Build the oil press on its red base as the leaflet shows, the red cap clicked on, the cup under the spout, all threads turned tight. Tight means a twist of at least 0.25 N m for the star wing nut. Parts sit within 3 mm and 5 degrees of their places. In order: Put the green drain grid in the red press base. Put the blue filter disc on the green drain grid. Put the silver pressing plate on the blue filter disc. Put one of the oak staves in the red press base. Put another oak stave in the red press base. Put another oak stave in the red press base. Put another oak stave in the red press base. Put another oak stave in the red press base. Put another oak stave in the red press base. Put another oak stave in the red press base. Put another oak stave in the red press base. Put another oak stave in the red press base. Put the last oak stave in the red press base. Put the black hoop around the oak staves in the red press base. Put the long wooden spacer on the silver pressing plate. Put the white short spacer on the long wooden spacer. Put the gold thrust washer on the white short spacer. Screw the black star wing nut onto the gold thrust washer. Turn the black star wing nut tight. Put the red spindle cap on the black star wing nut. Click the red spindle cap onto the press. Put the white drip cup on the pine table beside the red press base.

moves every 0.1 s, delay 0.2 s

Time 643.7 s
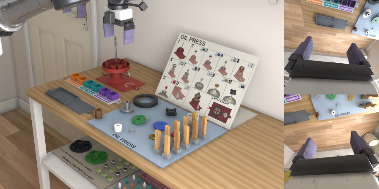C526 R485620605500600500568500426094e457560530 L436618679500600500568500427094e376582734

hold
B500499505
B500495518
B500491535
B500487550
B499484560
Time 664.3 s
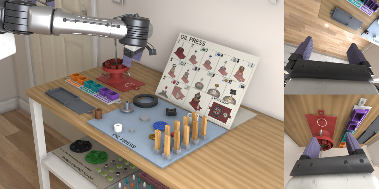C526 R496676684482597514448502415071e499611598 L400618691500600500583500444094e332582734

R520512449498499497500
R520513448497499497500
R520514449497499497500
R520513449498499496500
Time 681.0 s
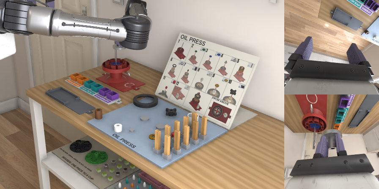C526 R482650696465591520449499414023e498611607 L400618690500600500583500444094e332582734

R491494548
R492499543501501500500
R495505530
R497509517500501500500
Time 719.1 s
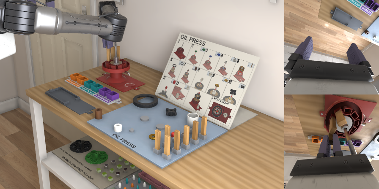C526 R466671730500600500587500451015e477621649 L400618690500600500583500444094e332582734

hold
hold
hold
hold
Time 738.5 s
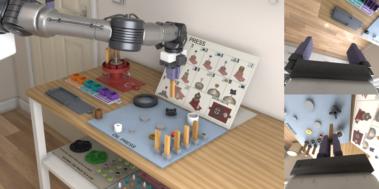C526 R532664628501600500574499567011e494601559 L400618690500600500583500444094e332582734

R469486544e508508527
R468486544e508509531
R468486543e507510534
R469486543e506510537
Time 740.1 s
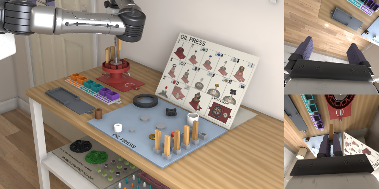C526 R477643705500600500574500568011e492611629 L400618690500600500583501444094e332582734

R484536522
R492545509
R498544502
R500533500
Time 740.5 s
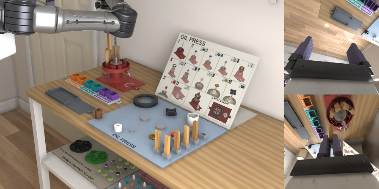C526 R467653718501600500573500568011e485617639 L400618691500600500583501444094e332582734

R500521500
R501510500
hold
hold
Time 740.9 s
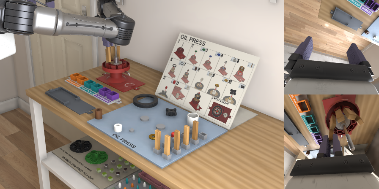C526 R467666718501600500573499568011e484622638 L400618690500600500583500444094e332582734

R500500500
hold
R500502499500500501500
R501503499
R501504499
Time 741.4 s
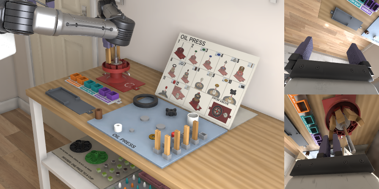C526 R467667718501600500573500568011e484622638 L400618690500600500583500444094e332582734

R500505500
R500506500
R500506500
R500505500
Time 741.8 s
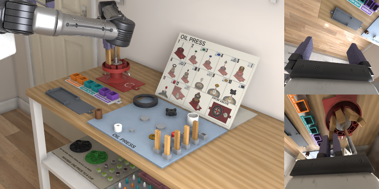C526 R467669718500600500573500568011e484623638 L400618691500600500583500444094e332582734

R500505500
hold
hold
hold
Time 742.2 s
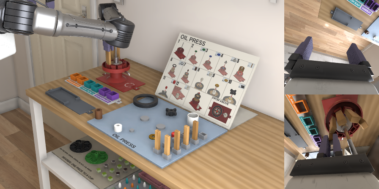C526 R467671718500600500573500568011e484624638 L400618691500600500583500444094e332582734

R500500500500500500510
hold
hold
hold
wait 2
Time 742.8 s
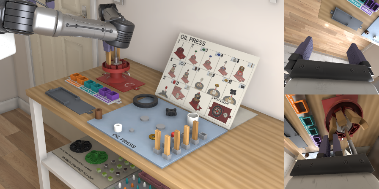C526 R467671718500600500573500568020e484624638 L400618690500600500583500444094e332582734

hold
hold
hold
R500492500
R502483498500500500506
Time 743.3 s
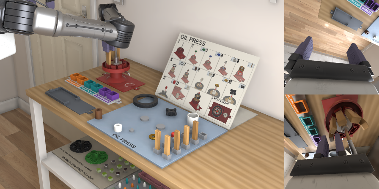C526 R467671718500600500573500568021e484624638 L400618690500600500583500444094e332582734

R509480487
R517483473
R524493461e520492462
R527503455e520494455
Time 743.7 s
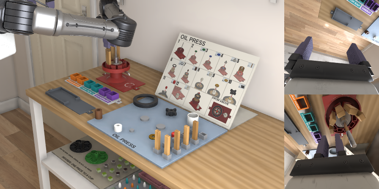C526 R471664712500600500573500568021e488621632 L400618691500600500583500444094e332582734

R528506453
R529506453
R529506453
R529506454
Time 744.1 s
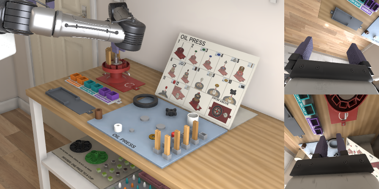C526 R483665692500600500573500568027e496618611 L400618690500600500583500444094e332582734

R529506454
R529506453
R529506453
R529506453
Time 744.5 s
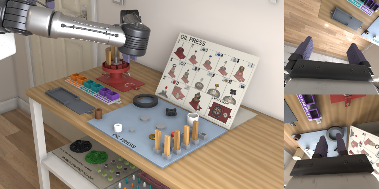C526 R496668672500600500573500568027e499615590 L400618691500600500583500444094e332582734

R528506454
R528506454
R529506453
R529506453
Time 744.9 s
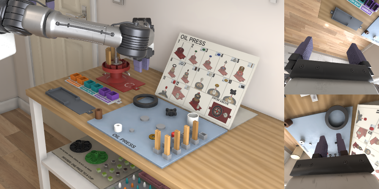C526 R508671651500600500573500568027e497609572 L400618691500600500583500444094e332582734

R529506453
R529506454
R529506453
R529506453
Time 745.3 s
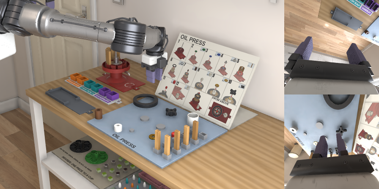C526 R521673631500600500573500568027e494601558 L400618690500600500583500444094e332582734

R529506453
R529506454
R529506453
R529505454
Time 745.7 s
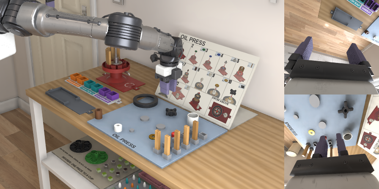C526 R534676610499600500573500568027e491595550 L400618690500600500583500444094e332582734

R529506453
R528506454500501499500
R526507458
R523507464
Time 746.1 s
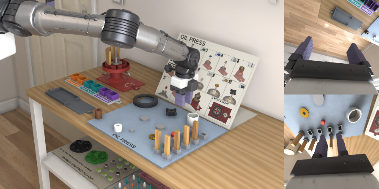C526 R546678590500600500574500568027e489592547 L400618690500600500583500444094e332582734

R515510476
R508512487
R503509495
hold
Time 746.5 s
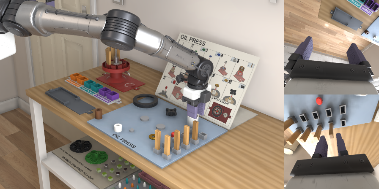C526 R553683579500600501574500568027e490595549 L400618690500600500583500444094e332582734

hold
hold
R499506501
R499512500
R499514500500501500500
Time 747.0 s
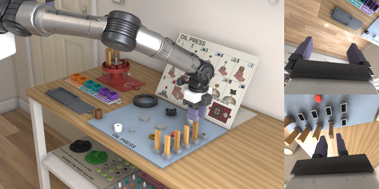C526 R554684578500600500574500568027e490595549 L400618690500600500583500444094e332582734

R500512500
R500507500
hold
R500500500
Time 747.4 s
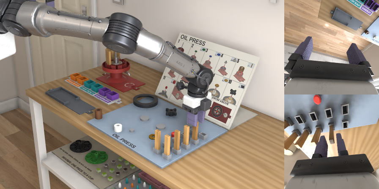C526 R553689578500600500574500567027e491598551 L400618690500600500583500444094e332582734

R500500500500500500473
hold
hold
hold
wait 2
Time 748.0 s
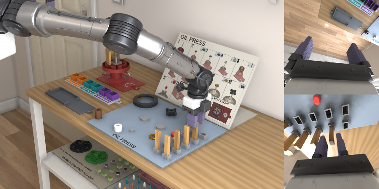C526 R553689578500600500574500567024e491598551 L400618690500600500583500444094e332582734

hold
hold
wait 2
R501492500
R500482501
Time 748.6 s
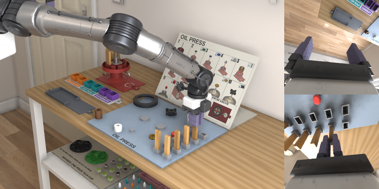C526 R553689578500600500574500567011e491598551 L400618690500600500583500444094e332582734

R497472507
R493467515e494489487
R487472530
R481481542
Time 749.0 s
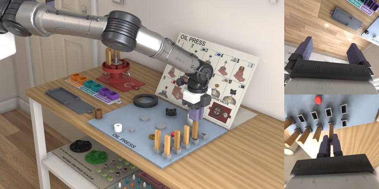C526 R552680580501600500574500567011e489593547 L400618690500600500583500444094e332582734

R478486547
R478487548
R478487548
R478487548
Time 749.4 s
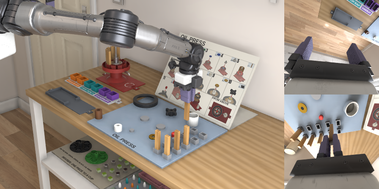C526 R544672598501600500574499567011e489593548 L400618691500600500583500444094e332582734

R478487548
R478488548
R478488548
R478487548
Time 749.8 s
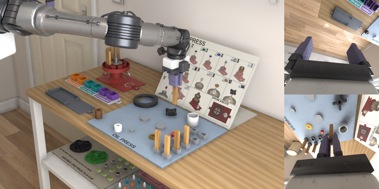C526 R535666619501600500574499567011e493597554 L400618690500600500583500444094e332582734

R478487548500499500500
R478487547
R478487548
R478487548
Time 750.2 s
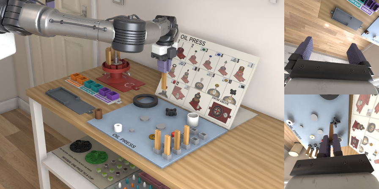C526 R525660640501600500574500567011e496604566 L400618690500600500583500444094e332582734

R478487548
R478487548e505508542
R478488547e503506543
R478487547e501506545
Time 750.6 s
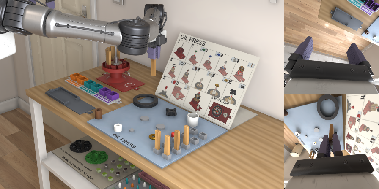C526 R515655661501600500574500567011e499609583 L400618690500600500583500444094e332582734

R478487548e499504548
R478487548
R479488548
R478490548
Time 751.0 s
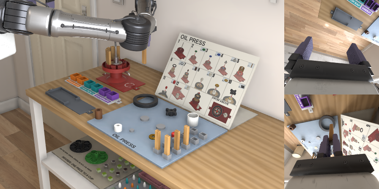C526 R506649682501600500574500567011e499611603 L400618690500600500583500444094e332582734

R477491548
R477492549
R478495549
R478497549
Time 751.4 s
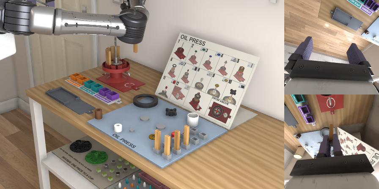C526 R496644703500600500574500567011e493611625 L400618691500600500583500444094e332582734

R477500549
R479504547
R483520536
R490537522
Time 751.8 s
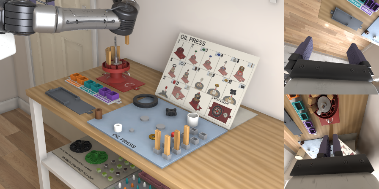C526 R486644724500600500574500567011e482610646 L400618691500600500583500444094e332582734

R496546509e490518507
R499543502e495516501
R501532500
R501522499
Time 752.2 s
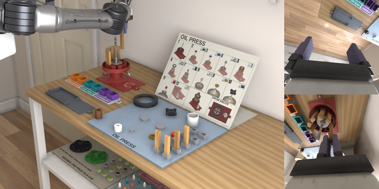C526 R482659733501600500574500567011e477616651 L400618690500600500583500444094e332582734

R500510500
R500503500
hold
hold
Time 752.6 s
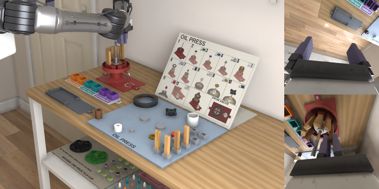C526 R482667732501600500574500567011e476619651 L400618690500600500583500444094e332582734

hold
R501501499
R502502499499499500500
R501504499
R500505500
R500506500
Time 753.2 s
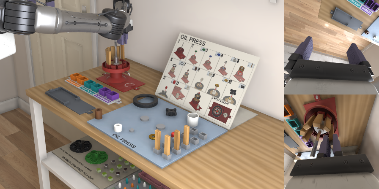C526 R483667732501600499573500568011e476619651 L400618690500600500583500444094e332582734

R500506500
R500506500
R500505500
R500503500
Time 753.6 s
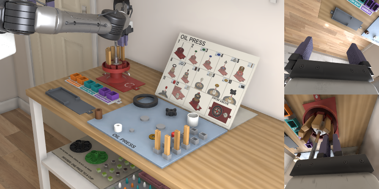C526 R483670732501600499573500568011e475621651 L400618690500600500583500444094e332582734

hold
hold
R500500500500500500510
hold
hold
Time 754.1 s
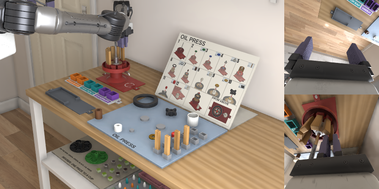C526 R483671732501600499573500568011e475621651 L400618690500600500583500444094e332582734

hold
hold
hold
hold
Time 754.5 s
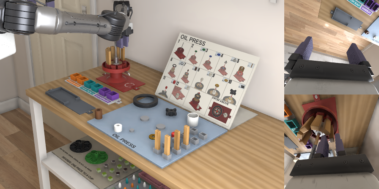C526 R483671732501600499573500568021e475621651 L400618690500600500583500444094e332582734

R500492500
R500482499
R501470500
R501460499
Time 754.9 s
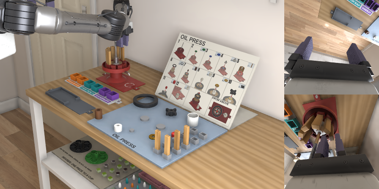C526 R483667732501600499573500568021e476619651 L400618690500600500583500444094e332582734

R502454493
R503455484500500501506
R507467469e524486470
R509483457500500500500e528495458
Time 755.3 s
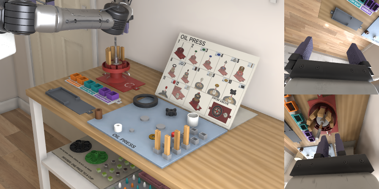C526 R483649729500600500573500568021e480612648 L400618691500600500583500444094e332582734

R511499449
R511509448
R511513448
R511513448
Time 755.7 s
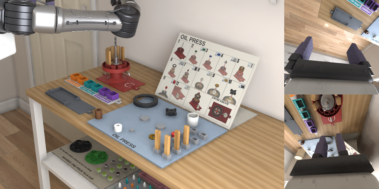C526 R488646709501600500573499568027e492612628 L400618691500600500583500444094e332582734

R511513448
R511513448
R511512449
R511512449
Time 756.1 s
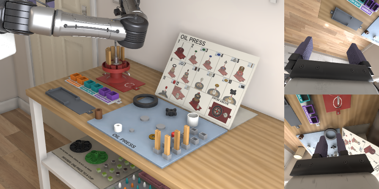C526 R493651686501600500573500568027e498614605 L400618690500600500583500444094e332582734

R511512449
R511512449
R511512449
R511512449
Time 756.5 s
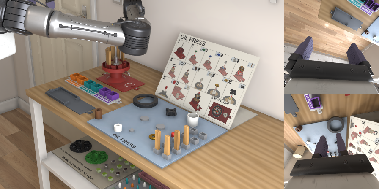C526 R498657664500600500573500568027e499611582 L400618690500600500583500444094e332582734

R511512449
R511512449
R510511449
R510511449
